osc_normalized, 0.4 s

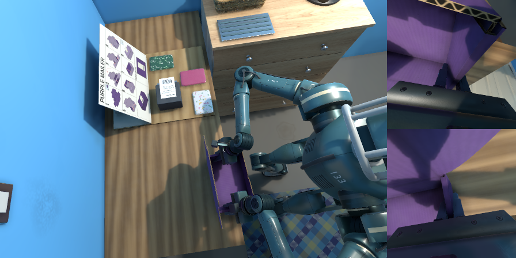R 462 -125 809, 50 2 -87, 2 -100 -1, 9. L 456 103 829, 51 0 -86, -1 100 -1, 19. Base. Camera 546 102 1822, -1 -35 -94, -99 15 -5

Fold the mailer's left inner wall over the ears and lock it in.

[0.000, 0.000, 0.000, 0.000, 0.000, 0.000, 1.00, 0.001, -0.006, 0.001, -0.004, 0.002, 0.003, 0.99, 0.000, 0.000, 0.000]
